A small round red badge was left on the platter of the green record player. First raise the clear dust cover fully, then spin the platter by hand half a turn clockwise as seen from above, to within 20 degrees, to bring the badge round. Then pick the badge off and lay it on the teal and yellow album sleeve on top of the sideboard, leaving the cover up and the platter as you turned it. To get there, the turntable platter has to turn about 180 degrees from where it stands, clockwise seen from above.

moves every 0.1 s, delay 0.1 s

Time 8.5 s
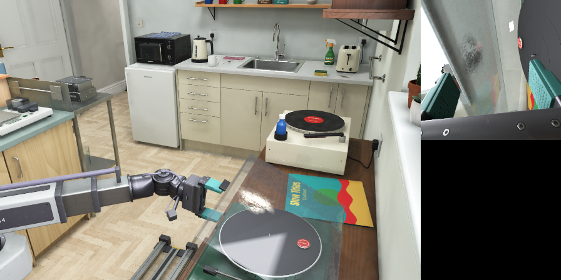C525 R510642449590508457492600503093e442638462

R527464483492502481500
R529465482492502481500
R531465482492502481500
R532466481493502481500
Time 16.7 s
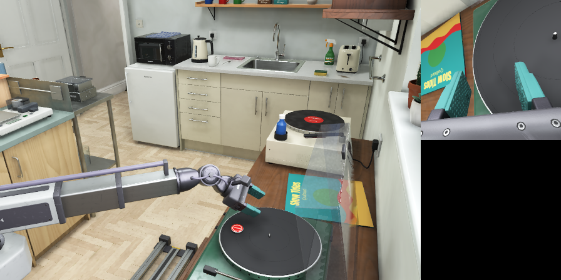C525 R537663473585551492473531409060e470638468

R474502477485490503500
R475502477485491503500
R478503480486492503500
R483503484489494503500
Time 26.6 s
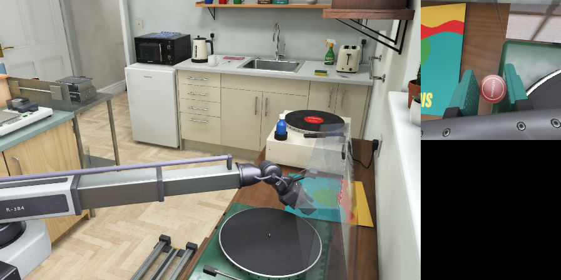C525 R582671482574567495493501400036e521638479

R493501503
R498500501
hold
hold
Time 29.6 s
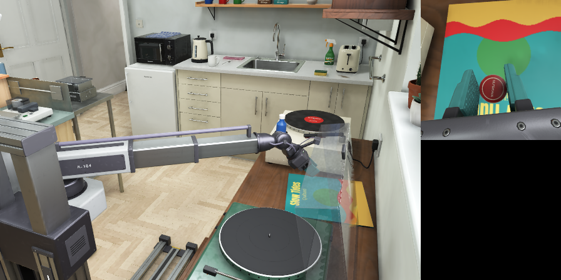C525 R603675546573568495493500400036e543644542

R500528500e502522500
R500526500e501522500
R500526500e501522500
R500526500e500522500
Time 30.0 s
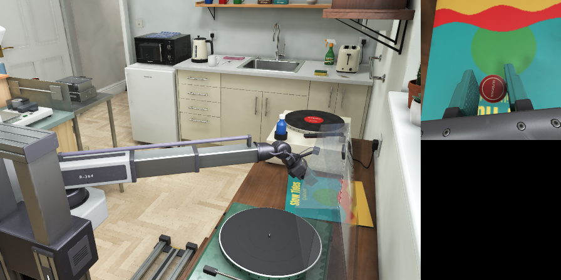C525 R603686546572569496493500400036e543654542

R500525500e500522500
R500522500e499522500
R500515500e498517500
hold
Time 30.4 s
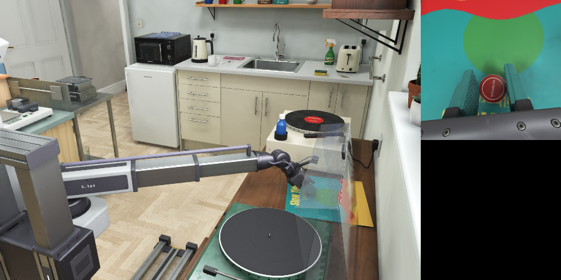C525 R603695546573568495493500400036e543661542

hold
hold
hold
R500501500501500500520
hold
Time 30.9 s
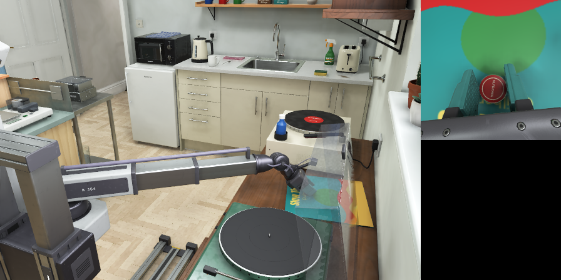C525 R603696546574567495494500400036e543663542

hold
hold
hold
hold
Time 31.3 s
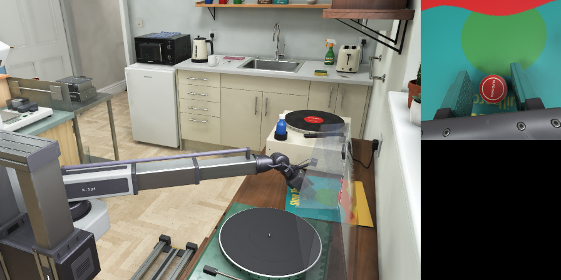C525 R603696546574567496494501400055e543663542

R500498500500500498500
R497490501499500493500
R490484502499500488500
R476483505499500488500
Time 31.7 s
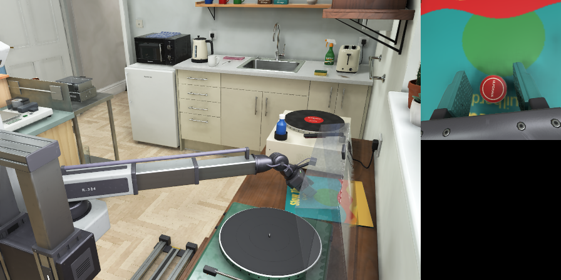C525 R603694546577564495494501400056e541663542

R463483509499500488500
R456484511499500489500
R457486510499500491500
R466490508499500493500
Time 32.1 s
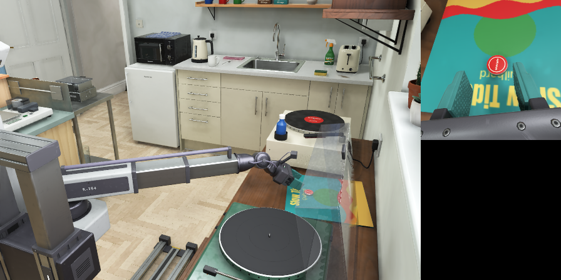C525 R588687549587550495494501400056e522663545

R477493506500500495500
R489496503
hold
hold
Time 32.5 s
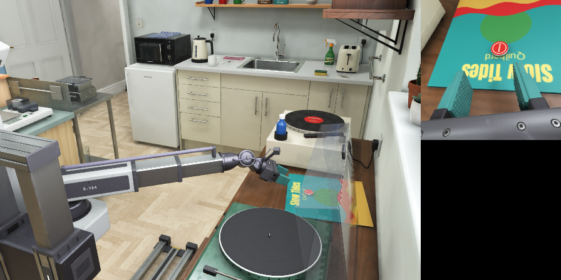C525 R577684551590543495494501400056e509663547

hold
hold
hold
hold
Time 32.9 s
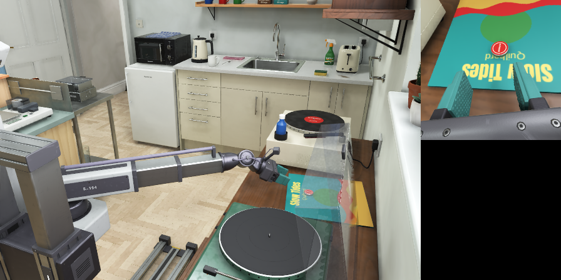C525 R578684551590543495494501400056e510663547

hold
hold
hold
hold
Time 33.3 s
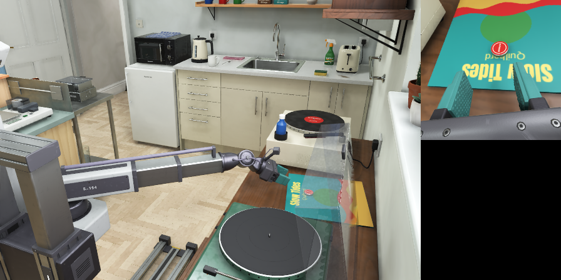C525 R578684551590543495494501400056e510663547

done
